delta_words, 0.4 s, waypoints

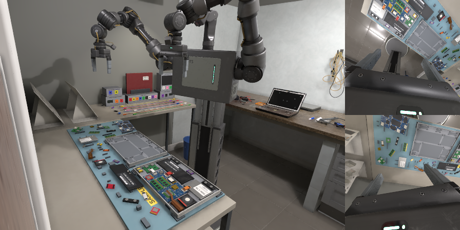R -407 140 1181, 0 100 0, 87 0 -50, 110. L 5 104 896, 0 100 0, -87 0 50, 110. Base. Camera 570, 2 32 95, 100 -5 0

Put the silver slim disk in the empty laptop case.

R away 1 tipaway 0 L left 1 away 1 B500500523
